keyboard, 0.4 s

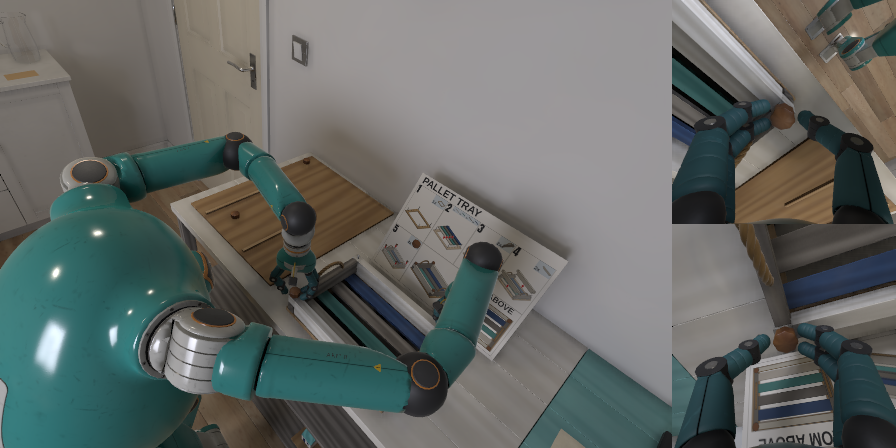R 350 778 547, 1 100 -1, -48 1 88, 30, tips 0 -24 145, 12 23 147, -12 23 146. L -24 778 632, -1 100 0, -100 -1 8, 30, tips 0 24 145, 12 -23 146, -12 -23 146. Base. Camera 1683, 7 66 75, 99 -10 0

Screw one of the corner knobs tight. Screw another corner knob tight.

R> w1 k1 q46 j1 z4 L> s1 q45 z4
